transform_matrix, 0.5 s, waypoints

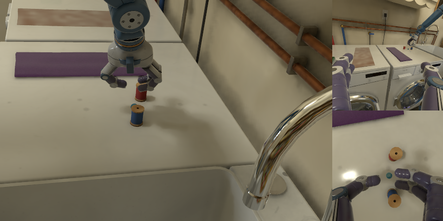R 625 -440 911, 37 13 -92, 55 -83 10, 24, tips 0 -21 130, 12 20 131, -12 20 131. L 610 337 1040, 40 -92 -6, -92 -40 5, 126, tips 0 75 145, 12 -74 147, -12 -74 147. Camera -51 -865 1371, 75 37 -54, 51 -85 12
right matrix: 0.752 0.546 0.369 0.625 0.541 -0.831 0.129 -0.440 0.377 0.103 -0.921 0.911; gripper: 0.024; thumb: 0.000 -0.021 0.130; index: 0.012 0.020 0.131; middle: -0.012 0.020 0.131
left matrix: 0.070 -0.916 0.395 0.610 -0.032 -0.398 -0.917 0.337 0.997 0.052 -0.057 1.040; gripper: 0.126; thumb: 0.000 0.075 0.145; index: 0.012 -0.074 0.147; middle: -0.012 -0.074 0.147

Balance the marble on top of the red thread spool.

right matrix: 0.740 0.568 0.359 0.625 0.564 -0.816 0.129 -0.446 0.366 0.107 -0.924 0.898
left matrix: 0.070 -0.916 0.395 0.609 -0.032 -0.398 -0.917 0.337 0.997 0.052 -0.057 1.040
